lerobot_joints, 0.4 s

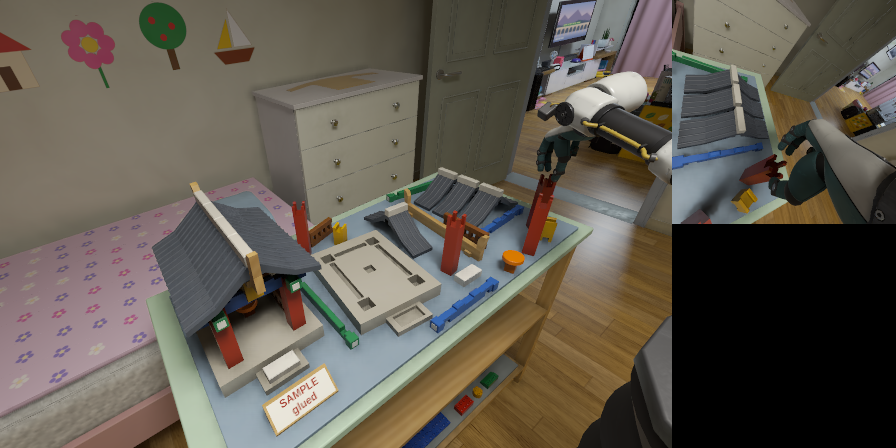R joints 35 14 63 -1 -64 20, 615 -392 178, 0 0 -100, 91 -42 0, 41, tips 15 19 124, 24 75 125, 6 75 125, -10 40 67, -21 39 60. Torso joints 436. Base. Camera 81 315 545, 80 -24 -55, -33 -94 -7
{"j1.pos": 35.5, "j2.pos": 13.7, "j3.pos": 63.1, "j4.pos": -1.3, "j5.pos": -64.1, "j6.pos": 20.2, "grip.pos": 43, "thumb_x.pos": 15.0, "thumb_y.pos": 18.7, "thumb_z.pos": 123.9, "index_x.pos": 23.6, "index_y.pos": 75.1, "index_z.pos": 125.2, "middle_x.pos": 6.0, "middle_y.pos": 75.2, "middle_z.pos": 124.8, "ring_x.pos": -10.1, "ring_y.pos": 40.3, "ring_z.pos": 66.6, "little_x.pos": -21.4, "little_y.pos": 39.1, "little_z.pos": 60.1, "t1.pos": 435.9, "forward.pos": 0.0, "left.pos": 0.0, "turn_left.pos": 0.0}

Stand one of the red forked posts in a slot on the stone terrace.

{"j1.pos": 35.4, "j2.pos": 13.0, "j3.pos": 55.7, "j4.pos": -2.3, "j5.pos": -56.6, "j6.pos": 20.9, "grip.pos": 43, "thumb_x.pos": 15.2, "thumb_y.pos": 18.4, "thumb_z.pos": 124.0, "index_x.pos": 23.6, "index_y.pos": 75.0, "index_z.pos": 124.9, "middle_x.pos": 5.9, "middle_y.pos": 75.4, "middle_z.pos": 124.9, "ring_x.pos": -10.2, "ring_y.pos": 40.4, "ring_z.pos": 66.6, "little_x.pos": -20.8, "little_y.pos": 38.7, "little_z.pos": 59.5, "t1.pos": 435.9, "forward.pos": 0.0, "left.pos": 0.0, "turn_left.pos": 0.0}
